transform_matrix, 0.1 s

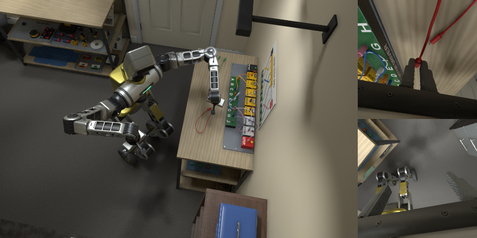R 339 -318 335, 0 0 -100, 0 -100 0, 110. L 418 333 87, -9 41 -91, -97 -23 -1, 12. Base. Camera 836 -627 1634, -30 39 -87, 77 64 3
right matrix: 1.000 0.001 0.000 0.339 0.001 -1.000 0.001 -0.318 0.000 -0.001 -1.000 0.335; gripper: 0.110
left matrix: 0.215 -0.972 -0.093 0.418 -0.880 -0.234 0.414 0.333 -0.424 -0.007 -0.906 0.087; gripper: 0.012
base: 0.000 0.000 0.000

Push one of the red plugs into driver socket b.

left matrix: 0.377 -0.920 -0.107 0.417 -0.886 -0.392 0.247 0.362 -0.269 0.002 -0.963 0.108; gripper: 0.000
